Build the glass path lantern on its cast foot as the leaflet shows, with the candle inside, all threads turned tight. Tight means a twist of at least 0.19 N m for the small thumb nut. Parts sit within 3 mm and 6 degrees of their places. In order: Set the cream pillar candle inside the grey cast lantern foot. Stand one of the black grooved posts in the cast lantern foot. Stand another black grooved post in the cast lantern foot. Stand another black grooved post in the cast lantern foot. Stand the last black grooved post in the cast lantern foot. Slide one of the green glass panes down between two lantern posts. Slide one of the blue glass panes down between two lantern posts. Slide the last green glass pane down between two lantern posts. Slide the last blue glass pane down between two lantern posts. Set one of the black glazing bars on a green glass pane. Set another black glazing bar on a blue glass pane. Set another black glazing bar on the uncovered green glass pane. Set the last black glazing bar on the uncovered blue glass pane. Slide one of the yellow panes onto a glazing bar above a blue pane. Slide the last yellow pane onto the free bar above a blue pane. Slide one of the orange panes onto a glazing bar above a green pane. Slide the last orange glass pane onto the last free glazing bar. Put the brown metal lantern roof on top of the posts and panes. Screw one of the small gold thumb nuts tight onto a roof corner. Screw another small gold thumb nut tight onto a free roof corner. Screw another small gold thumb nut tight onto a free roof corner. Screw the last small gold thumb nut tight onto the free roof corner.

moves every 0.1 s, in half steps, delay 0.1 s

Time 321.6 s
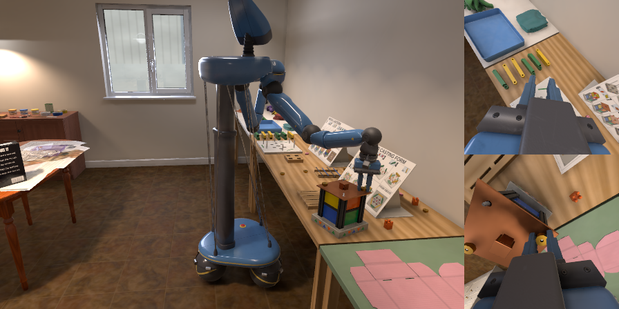C518 R641633539500600500592500462023e599590606 L590592866547565560579500438026e542626804

R500498500500610500500
R500498500500610500500
R500498500500610500500
R500498500499610498500
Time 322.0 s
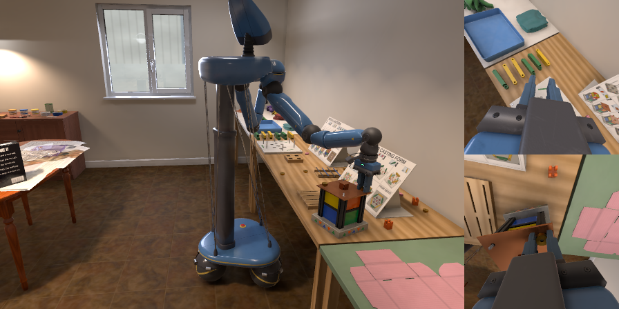C518 R641633539500600500534500406023e599590606 L590592866547565560579500438026e542626804

R501498502499610498500
R501498502500610500500
R500498500500608500500
R500498500500610500500
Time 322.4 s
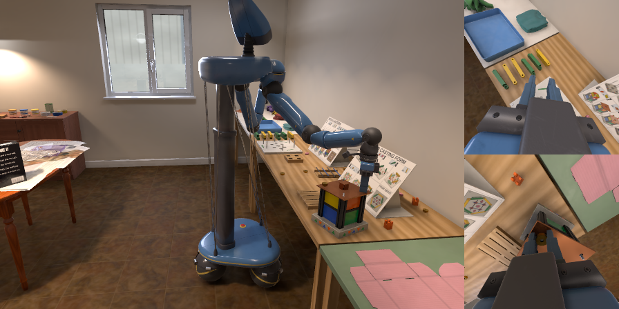C518 R641633539500600500452500413023e599590606 L590592866547565560579500438026e542626804

R500498500499610498500
R501498502499610498500
R501498502500610500500
R501498502500610500500
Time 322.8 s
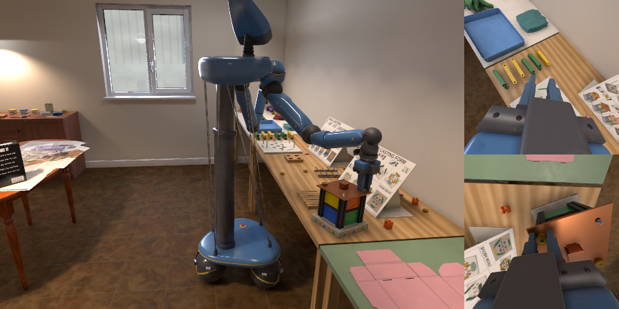C518 R641633539500600500402500478023e599590606 L590592866547565560579500438026e542626804

R501498502499610498500
R501498502499610498500
R501498502500610497500
R501498502500610497500
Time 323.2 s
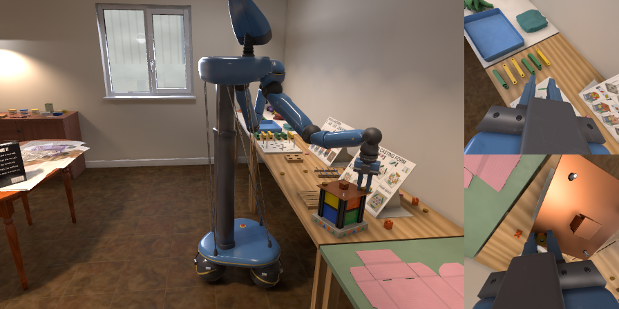C518 R641634539499600500419500559023e600590606 L590592866547565560579500438026e542626804

R501498502499610498500
R501498502500608500500
R501498502499608498500
R503498500499610498500
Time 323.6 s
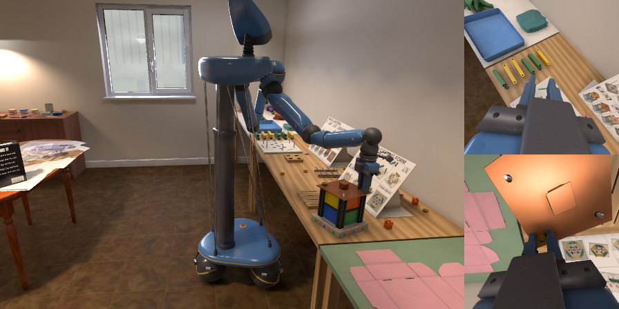C518 R641634539499600500490500599023e600590606 L590592866547565560579500438026e542626804

R503498500500610500500
R503498500499602498500
R503498500499564498500
hold
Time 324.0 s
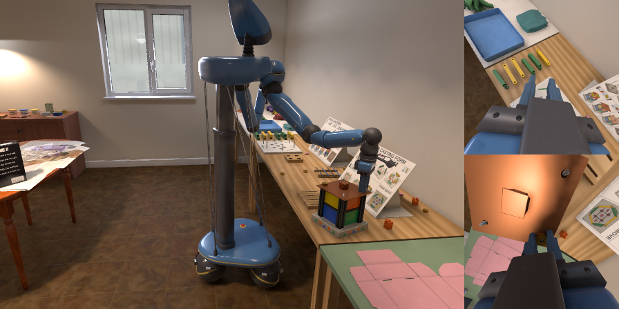C518 R641634539500600500566500575023e600590606 L590592866547565560579500438026e542626804

hold
R503498500500500500500
hold
hold
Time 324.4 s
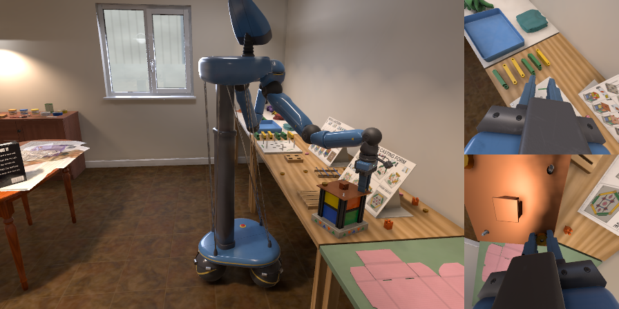C518 R641634539500600500573500568023e600590606 L590592866547565560579500438026e542626804

R503498500500498500510
R503498500500498500509
hold
R500498500
R497500500500492500500
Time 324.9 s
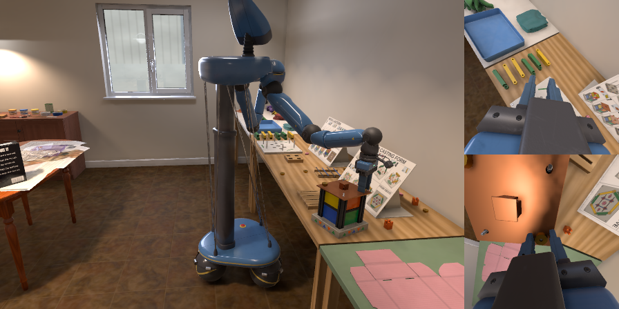C518 R642633539500600500573500568033e600589606 L590592866547565560579500438026e541626804

R497500500500454500500
R498500501500412500500
R500500500500392500500
R500500500500390500500
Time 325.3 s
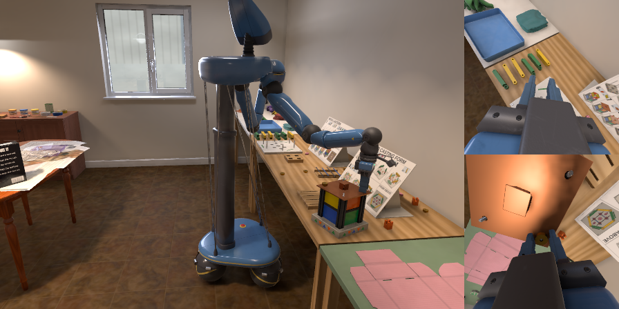C518 R641633539500600500545501589032e600590606 L590592866547565560579500438026e542626804

R500498500500390500500
R500500500501390502500
R500500500501390502500
R500500500500390500500
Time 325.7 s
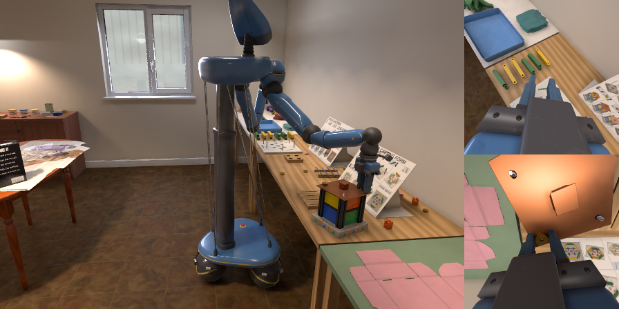C518 R641633539500600500473500596032e600590606 L590592866547565560579500438026e542626804

R500498500500392500500
R498498501500392500500
R498500501500390500500
R500500500500390500500
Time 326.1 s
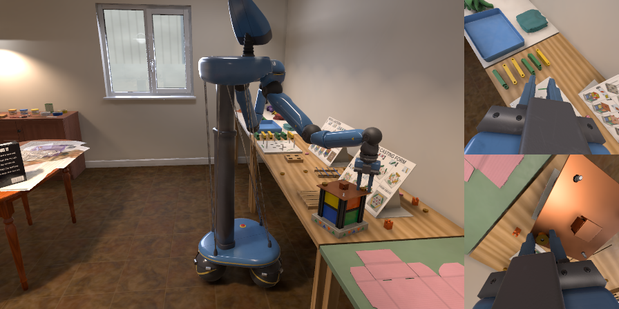C518 R641633539500600500410500544032e600590606 L590592866547565560579500438026e542626804

R500500500500390500500
R500500500498390501500
R499500498498390501500
R500498500501390502500
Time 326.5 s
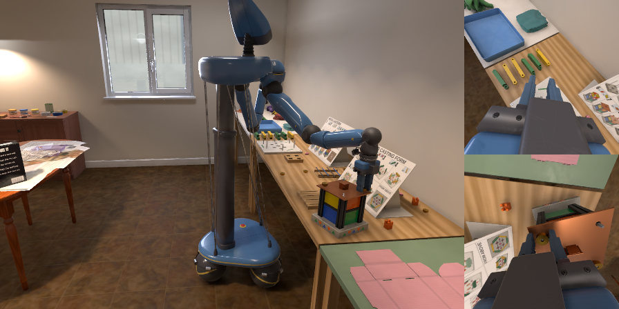C518 R641633539500600499413500452032e599590606 L590592866547565560579500438026e542626804

R500498500501392502500
R500500500500392500500
R500500500500390500500
R498500501500390500500
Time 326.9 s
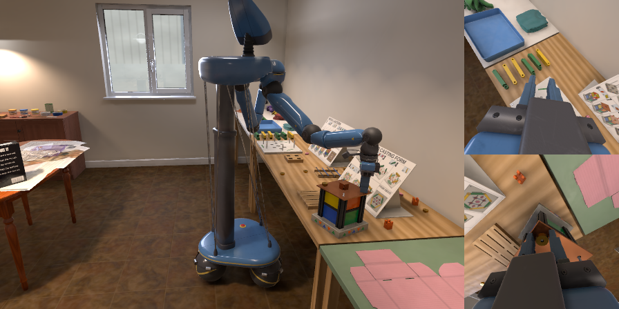C518 R641633539500600500478500403032e600590606 L590592866547565560579500438026e542626804

R500498500500390500500
R500498500498390501500
R500500500498390501500
R498500501500390500500
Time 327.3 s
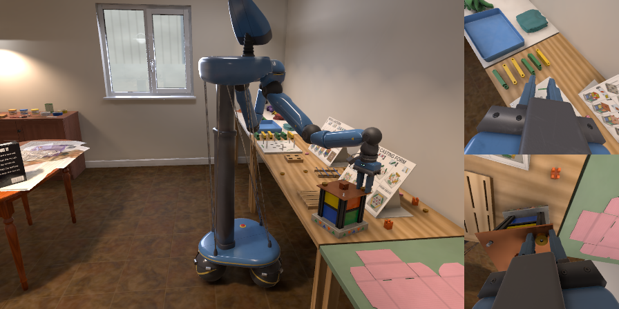C518 R641633539500600500559500419032e600590606 L590592866547565560579500438026e542626804

R500500500500392500500
R500500500500398500481
R500498500500436500500
hold
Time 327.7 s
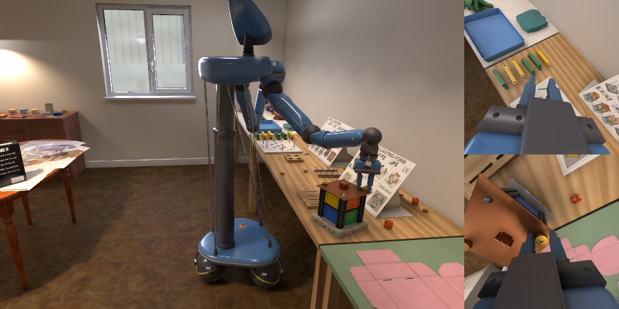C518 R641633539500600500599500488032e599590606 L590592866547565560579500438026e542626804

R500500500500498500500
R502500499500508500500
R502500499500546500500
R502500499500588500500
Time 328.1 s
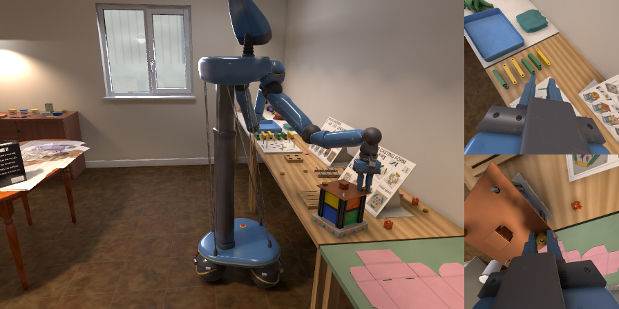C518 R641633539500600500600500495023e599590606 L590592866547565560579500438026e542626804

R502500499500608500500
R500500500500612500500
R500500500500610500500
R500500500499610498500
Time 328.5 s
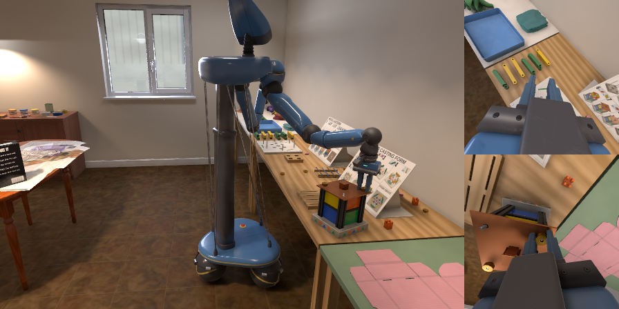C518 R641633539500600500569500428023e599590606 L590592866547565560579500438026e541626804

R500500500499610498500
R500498500500610500500
R500498500500610500500
R500498500500610500500
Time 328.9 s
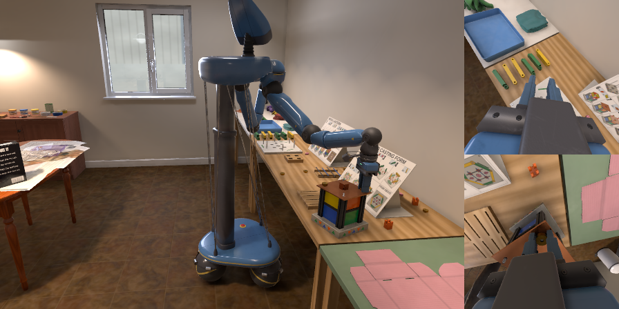C518 R641633539500600500492500400023e600590606 L590592866547565560579500438026e542626804

R500498500499610498500
R500498500499610498500
R501498502500610500500
R501498502500610500500
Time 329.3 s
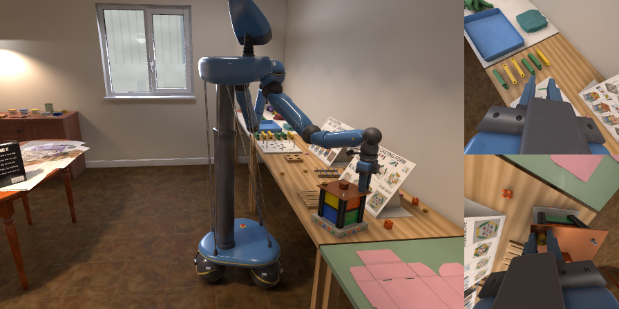C518 R641633539500600500420499440023e599590606 L590592866547565560579500438026e542626804

R501498502499610498500
R501498502499608498500
R501498502499608498500
R501498502500610497500
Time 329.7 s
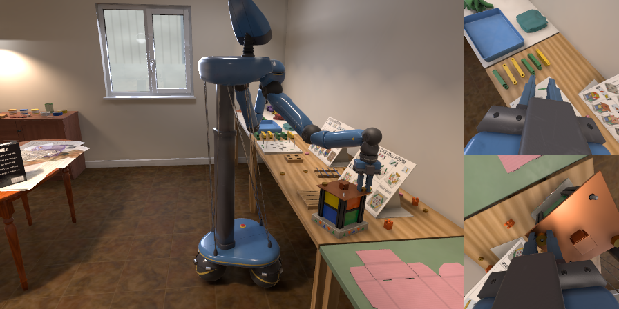C518 R641634539499600500402499520023e600590606 L590592866547565560579500438026e542626804

R501498502500610497500
R501498502499610498500
R501498502499610498500
R501498502499610498500
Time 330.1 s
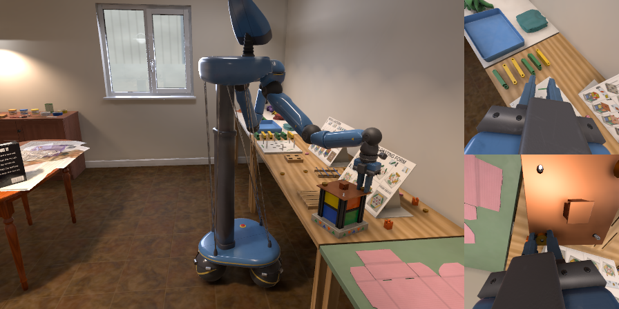C518 R641634539499600500450500587023e600590606 L590592866547565560579500438026e542626804

R503498500499610498500
R503498500499610498500
R503498500499608498500
R503498500499602498500
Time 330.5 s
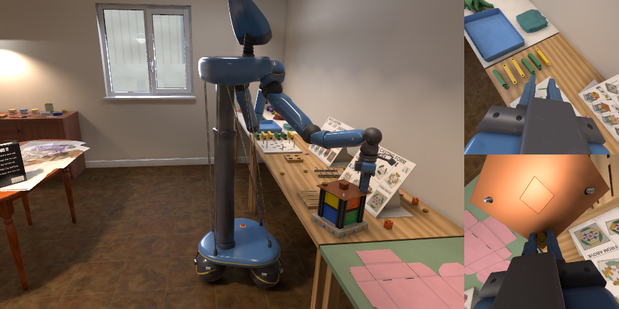C518 R641634539499600500532500595023e600590606 L590592866547565560579500438026e542626804

R503498500499564498500
hold
hold
hold
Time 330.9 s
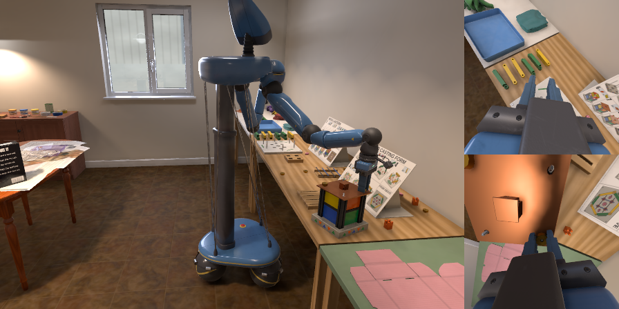C518 R641634539499600500573500568023e600590606 L590592866547565560579500438026e542626804

R503498500499500498510
R503498500499500498509
hold
hold
hold
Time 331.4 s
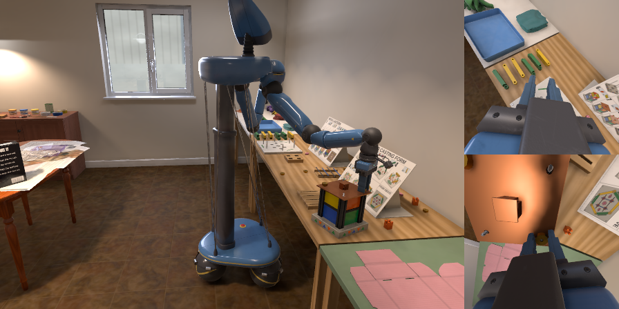C518 R641633539500600500573500568032e600590606 L590592866547565560579500438026e541626804

hold
R497500500500474500500
R497500500500428500500
R500500500501396502500
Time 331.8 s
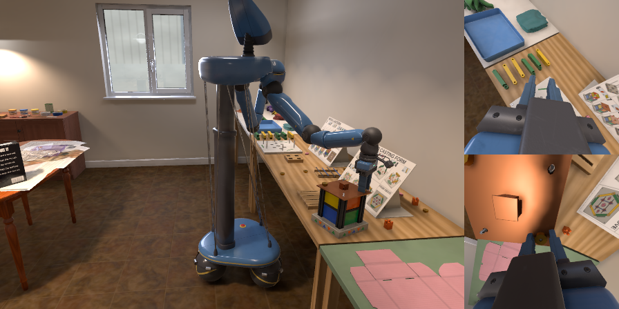C518 R642633539500600500567500574032e600590606 L590592866547565560579500438026e542626804

R500500500501388502500
R500498500500386500500
R500498500500386500500
R500500500500388500500
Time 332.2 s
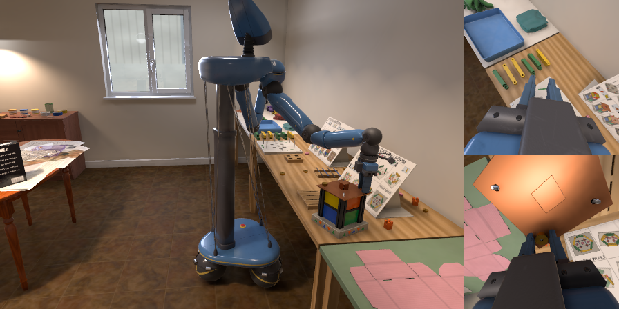C518 R641633539500600500490500600032e600590606 L590592866547565560579500438026e542626804

R500500500500388500500
R500500500500388500500
R500500500500386500500
R498500501500386500500
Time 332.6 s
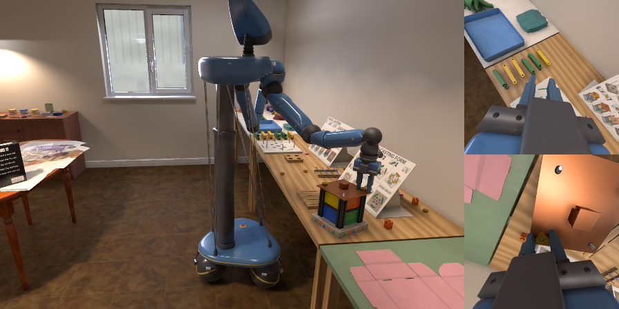C518 R641633539500600500418500557032e600590606 L590592866547565560579500438026e542626804

R497498500500388500500
R499498498498386501500
R500500500498386501500
R501500502501388502500
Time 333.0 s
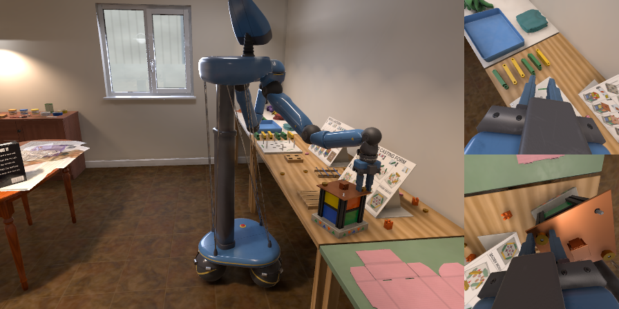C518 R641633539500600499404500473032e599590606 L590592866547565560579500438026e542626804

R500500500501388502500
R500498500500386500500
R500500500500386500500
R500500500500414500481
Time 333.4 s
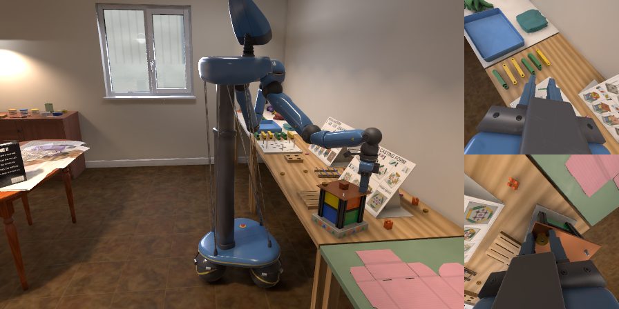C518 R641633539500600500459500409032e599590606 L590592866547565560579500438026e542626804

R500498500500460500500
hold
hold
R498500501500500500500
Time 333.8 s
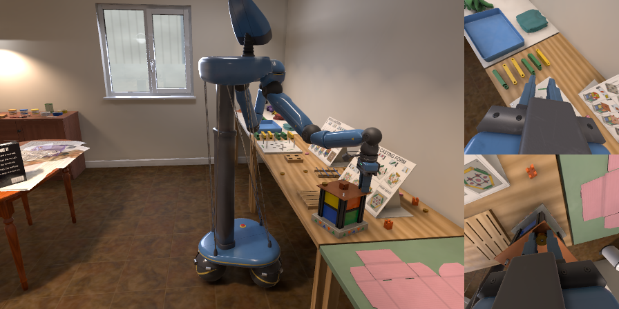C518 R641633539500600500497500400023e600590606 L590592866547565560579500438026e542626804

hold
R498500501500526500500
R498500501500570500500
R498500501500600500500
R498500501500610500500
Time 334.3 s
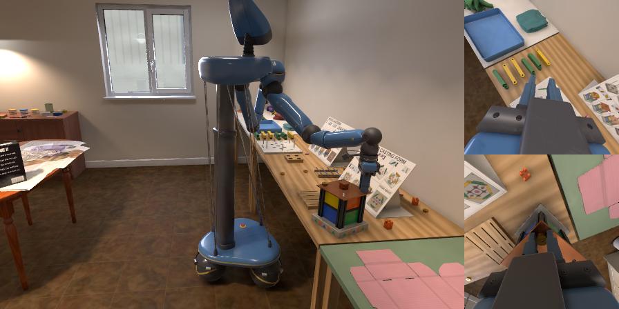C518 R641633539500600500482500402023e599590606 L590592866547565560579500438026e542626804

R498500501500612500500
R498500501500612500500
R500500503500612500500
R500500503500612500500
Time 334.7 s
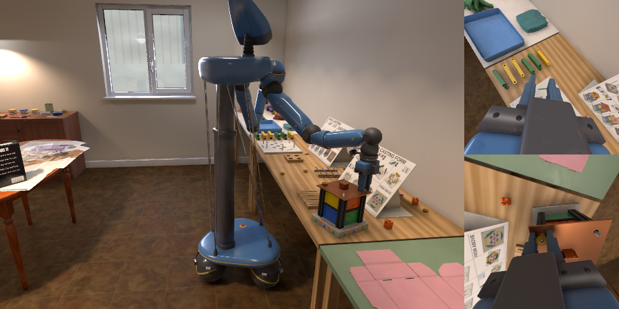C518 R641633539500600500410500457023e600590606 L590592866547565560579500438026e542626804

R500500503500612500500
R500500503500612500500
R501500502499586498500
R501498502499542498500
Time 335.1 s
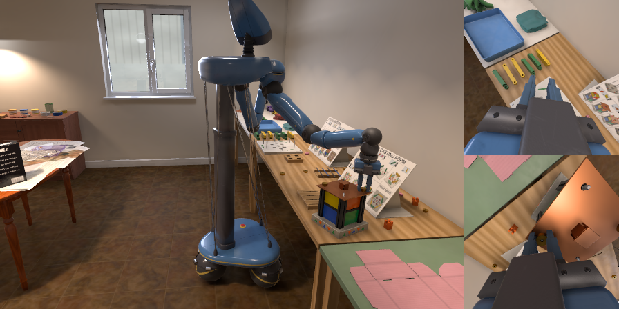C518 R641634539499600500408500539023e600590606 L590592866547565560579500438026e542626804

R501498502500514500500
hold
hold
R501498502500542500500
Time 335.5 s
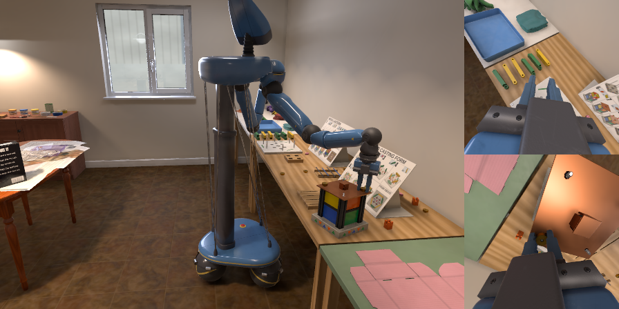C518 R641634539500600500416500555023e599590606 L590592866547565560579500438026e542626804

R501498502500584500500
R501498502499598498500
R500500500499590498500
R500500500502556499500
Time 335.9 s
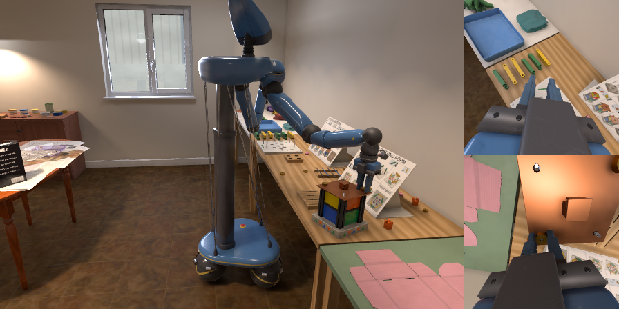C518 R641633539499600500444500583025e600590606 L590592866547565560579500438026e541626804

hold
hold
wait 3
R497500500
hold
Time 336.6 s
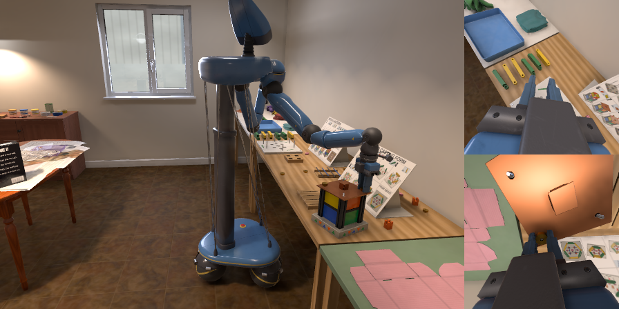C518 R642633539500600500476500597023e600590606 L590592866547565560579500438026e542626804

hold
R497500500500530500500
R497500500500556500500
R498500501500540500500
R500500500500516500500
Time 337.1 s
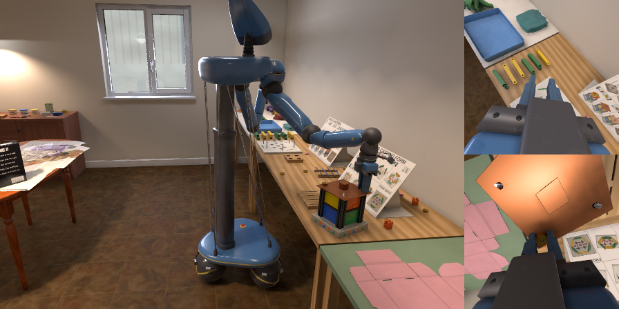C518 R641633539500600500499500600024e599590606 L590592866547565560579500438026e542626804

hold
hold
R501500502500502500511
hold
hold
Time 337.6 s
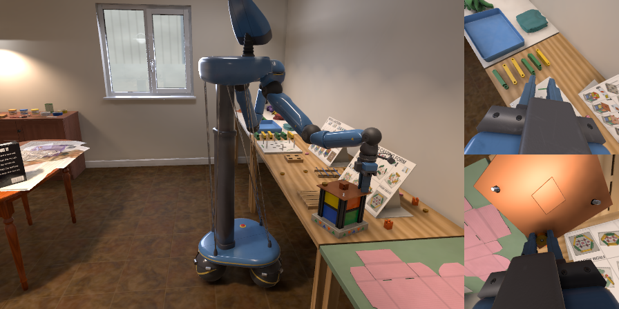C518 R641633539500600500502500600024e599590606 L590592866547565560579500438026e542626804

hold
hold
hold
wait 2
R499484498
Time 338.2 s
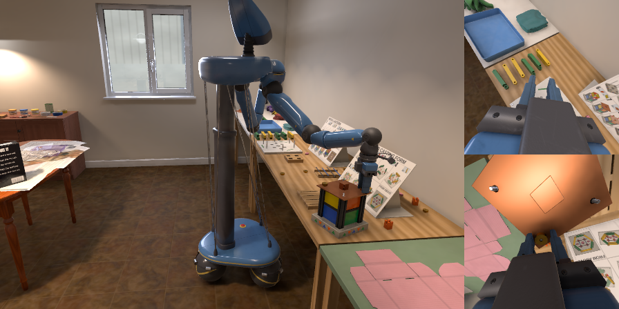C518 R641634540500600500503500600035e599590606 L590592866547565560579500438026e542626804

R498468501
R500464513497488500500
R504468526493474498500
R507480539485468492500
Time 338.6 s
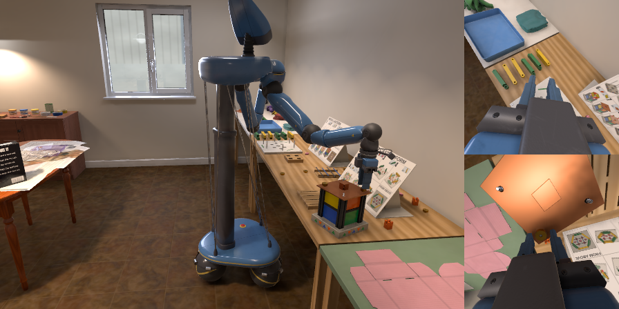C518 R641629540500600500502500600035e600590606 L590592866547565560579500438026e542626804

R509490550474466485500
R510494558470464483508
R511498577471456488500
R513504599472446492500
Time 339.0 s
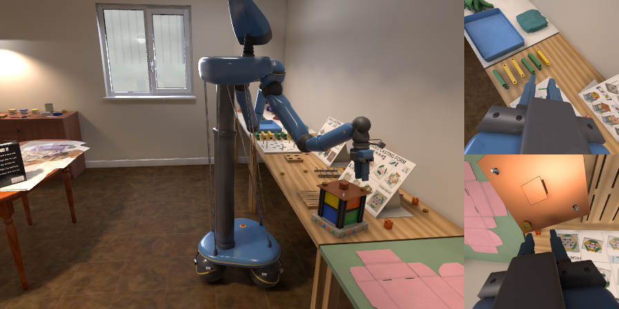C518 R643625551512598483474519595035e596606618 L590592866547565560579500438026e542626804

R514510612476444497500
R513514617479444500500
R513516617483446501500
R513518617485446505500
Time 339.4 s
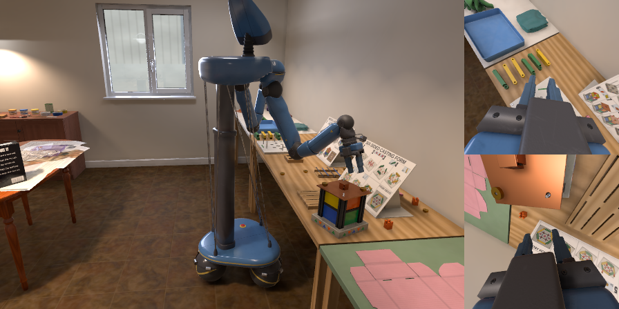C518 R646627575525593472440538571043e589622638 L590592866547565560579500438026e542626804

R516518618488446508500
R519518618490446506500
R522520618492446506500
R523520620492446506500
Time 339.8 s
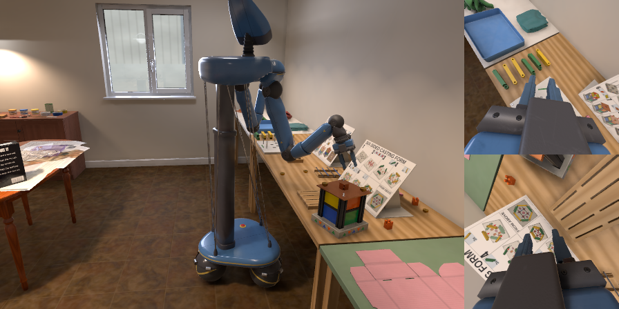C518 R650630601533591474416541536043e583630653 L590592866547565560579500438026e542626804

R528520618494446508500
R530520619494446508500
R532520617494444508500
R535520618495444510500
